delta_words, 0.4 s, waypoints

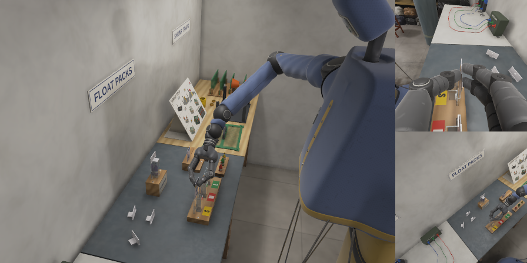R 27 926 1160, -28 53 -80, -95 -3 32, 0, tips 0 -10 176, 15 9 178, -15 9 178. Base. Camera 1103, 1 50 87, 100 -3 0

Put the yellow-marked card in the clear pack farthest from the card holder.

R left 1 down 11 near 4 tipaway 4 tipright 1t500504498i500497499m500497499 B500500500
